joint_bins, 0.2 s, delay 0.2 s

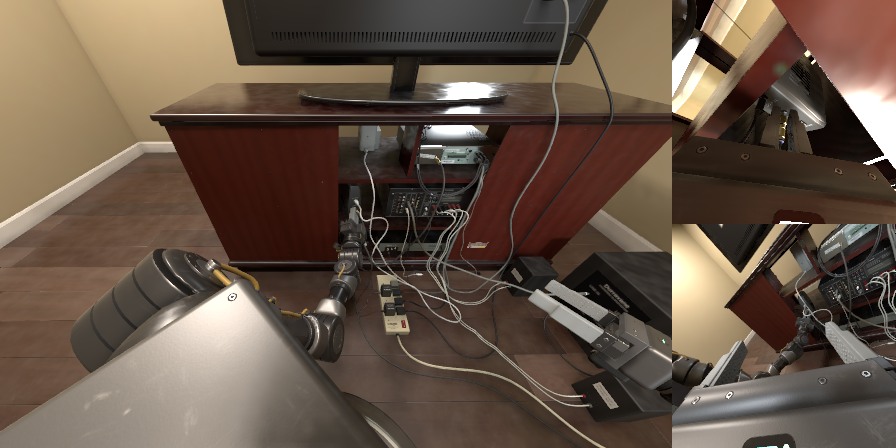R joints 36 26 -16 123 -62 -1 -85, 493 -47 488, 25 97 -7, 86 -25 -43, 110. L joints 23 -5 33 67 5 22 106, 672 510 246, 76 61 25, -49 28 83, 12. Torso joints 227. Head 45 41. Camera 110 59 812, 53 53 -66, 70 -71 0

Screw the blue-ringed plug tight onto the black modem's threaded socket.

128 128 128 128 128 128 128 255 126 133 114 145 146 85 80 0 128 128 128
